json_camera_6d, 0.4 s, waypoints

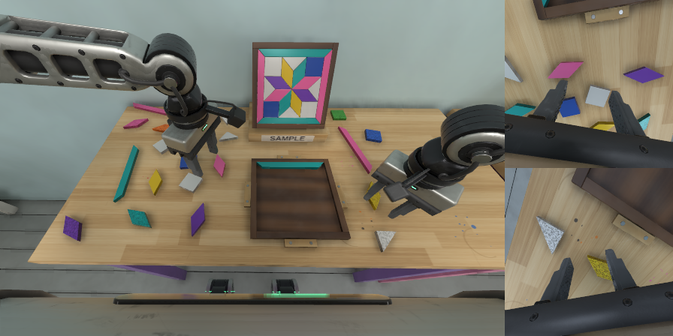R 286 79 405, 0 58 82, -67 -60 43, 47. L -107 -19 420, 0 57 82, -37 76 -53, 60. Base. Head 0 55. Camera 1285, 0 -57 -82
{"right": {"position": [0.286, 0.079, 0.405], "rotation": [-0.739, 0.551, -0.388, -0.674, -0.605, 0.425], "gripper": 0.047}, "left": {"position": [-0.107, -0.019, 0.420], "rotation": [0.928, 0.305, -0.216, -0.374, 0.762, -0.529], "gripper": 0.060}, "base": [0.000, 0.000, 0.000], "head": [0.001, 0.960]}

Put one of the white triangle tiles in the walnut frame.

{"right": {"position": [0.287, 0.079, 0.404], "rotation": [-0.738, 0.552, -0.388, -0.675, -0.604, 0.425], "gripper": 0.047}, "left": {"position": [-0.253, 0.005, 0.403], "rotation": [0.803, 0.488, -0.343, -0.596, 0.655, -0.464], "gripper": 0.061}, "base": [0.000, 0.000, 0.000], "head": [0.001, 0.959]}
